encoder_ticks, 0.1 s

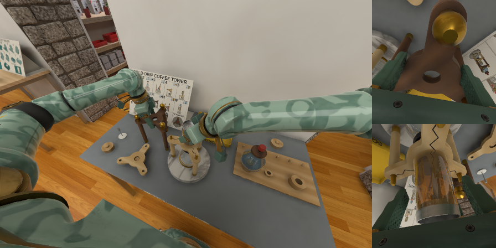R joints 109 9 -105 110 82 -58 70, 428 119 995, 30 49 -82, -85 52 0, 80. L joints 66 64 -59 100 114 -101 2, 494 345 926, 9 -18 -98, 88 48 -1, 78. Torso joints 311. Base. Head 22 46. Camera 151 30 1348, 64 26 -72, 37 -93 0
3283,2151,857,3300,2978,1385,2847,80,2802,2771,1373,3181,3345,899,2068,78,311,0,0,2048,2298,2572

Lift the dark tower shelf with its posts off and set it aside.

3267,2137,852,3278,2964,1391,2841,80,2794,2770,1371,3178,3335,908,2062,66,311,0,0,2048,2298,2572
